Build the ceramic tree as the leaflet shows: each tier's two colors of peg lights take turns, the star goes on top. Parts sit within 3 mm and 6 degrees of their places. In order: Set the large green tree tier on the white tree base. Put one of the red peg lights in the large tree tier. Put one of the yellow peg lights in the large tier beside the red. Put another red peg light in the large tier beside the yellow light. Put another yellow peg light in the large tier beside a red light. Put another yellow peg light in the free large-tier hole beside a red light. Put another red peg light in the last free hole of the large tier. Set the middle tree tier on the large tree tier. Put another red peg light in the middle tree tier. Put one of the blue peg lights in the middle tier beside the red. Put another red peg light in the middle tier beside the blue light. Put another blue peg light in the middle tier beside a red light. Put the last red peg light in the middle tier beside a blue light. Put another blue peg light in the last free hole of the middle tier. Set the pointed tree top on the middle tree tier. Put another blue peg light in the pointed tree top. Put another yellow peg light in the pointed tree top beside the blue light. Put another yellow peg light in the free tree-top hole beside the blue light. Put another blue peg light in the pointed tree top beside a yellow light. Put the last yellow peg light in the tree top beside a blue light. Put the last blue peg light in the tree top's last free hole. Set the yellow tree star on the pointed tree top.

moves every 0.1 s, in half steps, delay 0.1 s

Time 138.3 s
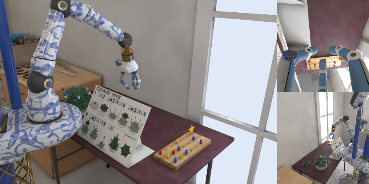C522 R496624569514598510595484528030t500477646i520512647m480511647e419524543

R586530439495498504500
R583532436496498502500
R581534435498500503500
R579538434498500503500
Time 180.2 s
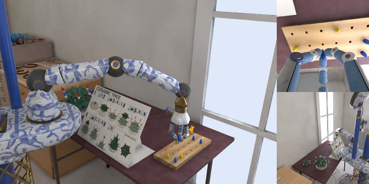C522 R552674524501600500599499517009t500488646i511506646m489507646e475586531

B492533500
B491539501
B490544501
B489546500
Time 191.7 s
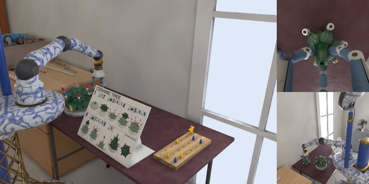C522 R429675700500600502596500528034t500474646i520512645m479514646e386581637

R492404486498490499500t500528485i469482478m532479477e478436486
R486400474499488502500t500529484i468481476m534478475e476424478
R482400465499486502500
R475406453500484500500
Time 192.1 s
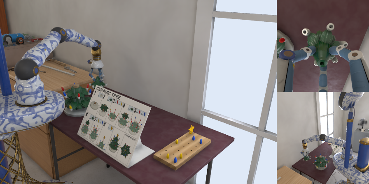C522 R428655697500600501594499535033t500474646i520512645m479514646e382567634

R471412446500482500500
R465422435497482501500
R464432427497484501500
R458442421498484499500
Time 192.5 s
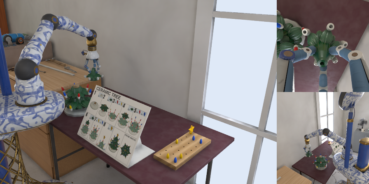C522 R422637685500600502589499546033t500474645i520512645m479514646e375547623

R455452414497482501500
R453464411497482501500
R452474408497484501500i468481477m533477475
R452488408497486501500
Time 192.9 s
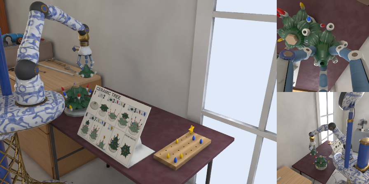C522 R412627667501600502582498557033t500475645i520512645m479514646e367530607

R453502413499488502500
R462514429499492502500
R472522447497494501500
R483524470
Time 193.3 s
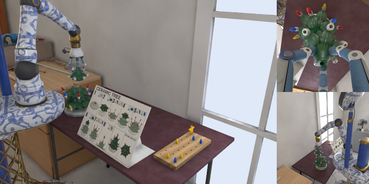C522 R403627649500600502577499564033t500474645i520512645m479513646e365521590

R492520486
R497510493500498500500
R499502497500498500500
hold
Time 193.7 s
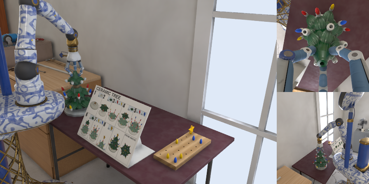C522 R400631644500600501575499566033t500474645i520512645m479513646e364521589

hold
R501506503498504499500
R500512504
R500514504501502498500
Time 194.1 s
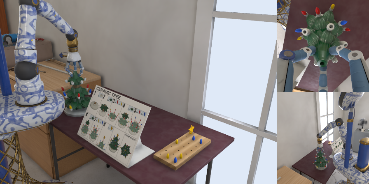C522 R401632644500600501576499565033t500474645i520512645m479513646e364521590

R500512500
R501512498
R501514498i469480477m533476475e493506515
R500514500e493506515
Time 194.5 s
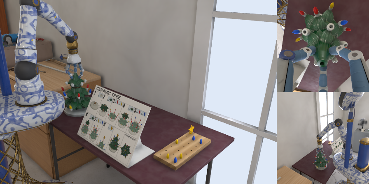C522 R401635645501600501576498565033t500474645i520512645m479513646e364522592

R500512500e499504509
hold
R498500499
hold
